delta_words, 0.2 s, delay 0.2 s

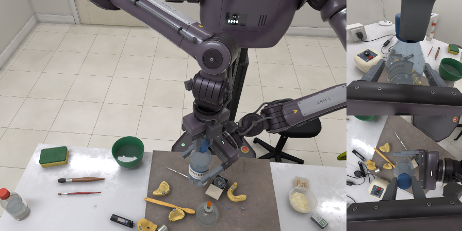R 79 621 451, 0 100 0, 86 0 51, 30. L 63 722 441, -81 34 -47, -50 0 86, 88. Camera 913, 0 75 66, 100 0 0

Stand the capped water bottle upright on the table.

R left 2 near 1 tipaway 0 close 7 L right 23 up 8 away 13 tipaway 0
